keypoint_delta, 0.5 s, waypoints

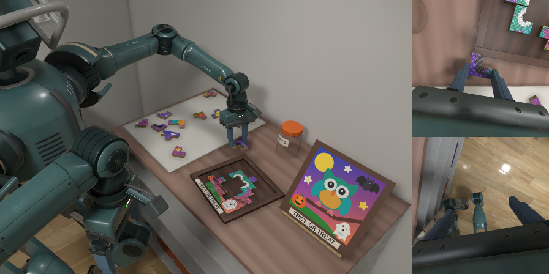R -145 505 349, 0 100 0, -20 0 -98, 110. L 115 698 882, 7 99 -14, -89 0 -45, 44. Base. Camera 756, 0 61 79, 100 -1 0

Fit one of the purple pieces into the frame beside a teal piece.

R500500500 L545500381507500501497500500 B500500500
